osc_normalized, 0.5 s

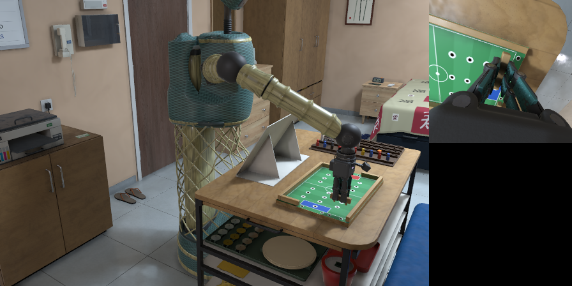R 759 -675 87, 0 0 -100, -24 -97 0, 13. Base. Camera 827 -1996 749, -37 86 -34, 92 39 -1

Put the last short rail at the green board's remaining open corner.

[-0.049, -0.220, -0.078, -0.004, -0.008, -0.013, 0.99, 0.000, 0.000, 0.000]
